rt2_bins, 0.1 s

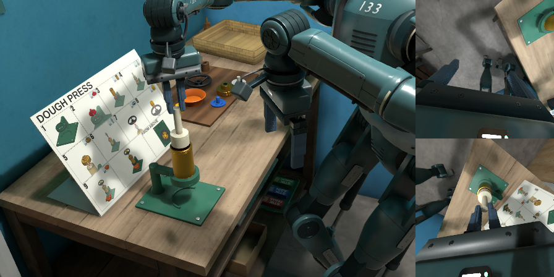R 529 7 268, 0 0 -100, 100 4 0, 15. L 377 225 275, 0 0 -100, 0 -100 0, 110. Base. Camera 660 873 767, -18 -81 -56, -96 27 -8

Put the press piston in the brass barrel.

0 129 128 126 128 128 128 255 128 128 128 128 128 128 0 128 128 128
